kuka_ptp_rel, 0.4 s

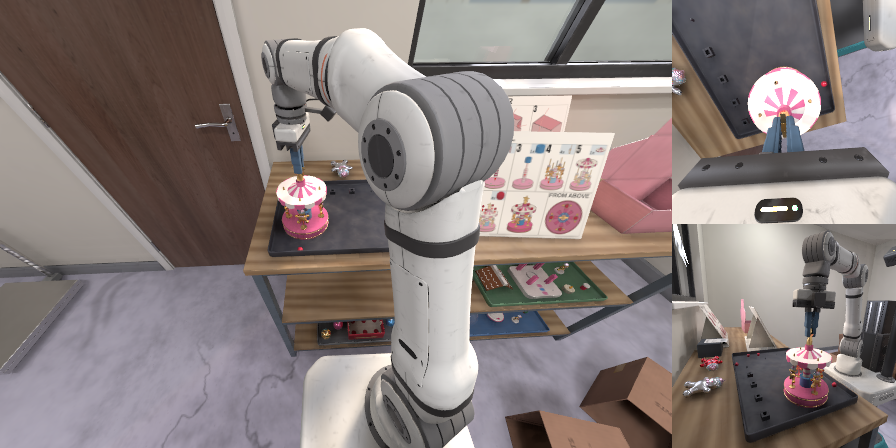R joints -26 15 80 0 84 -51, 525 225 210, 1 0 -100, -98 22 -1, 7. Torso joints 334. Base. Camera 5 147 518, 71 -3 -71, -4 -100 0

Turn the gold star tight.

PTP_REL {A1 -0.03, A2 -0.15, A3 0.31, A4 -0.06, A5 -0.40, A6 51.65}
GRIP(0.4)
